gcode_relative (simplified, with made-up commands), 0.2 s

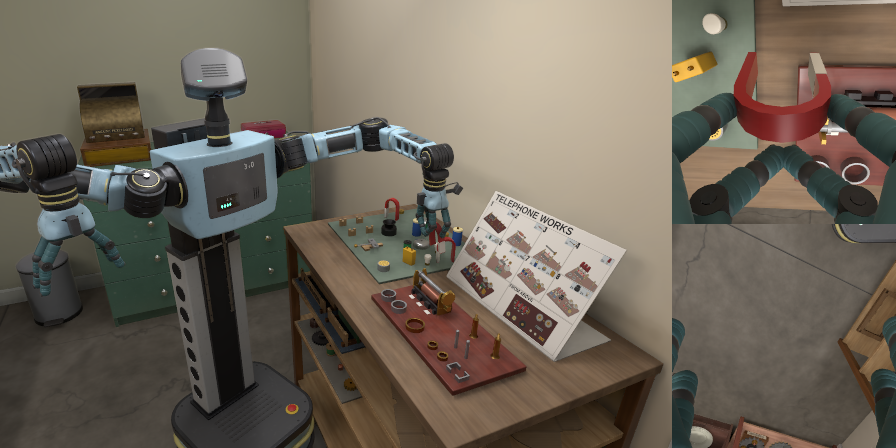R 250 -459 311, -1 1 -100, 0 100 1, 112, tips 19 -66 131, 19 66 131, -19 66 131, -19 -66 131. L 506 374 184, -3 7 -100, 90 -44 -6, 48, tips 19 31 130, 19 -33 131, -19 -5 131, -19 5 131. Base. Camera 1103 -671 735, -62 67 -41, 74 68 -1

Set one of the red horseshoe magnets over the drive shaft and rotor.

T1 G91 G1 X-0.2 Y-0.4 Z-0.1
T2 G91 G1 X15.3 Y-17.9 Z1.9 A-0.9 B2.0 C-15.3 S32.8
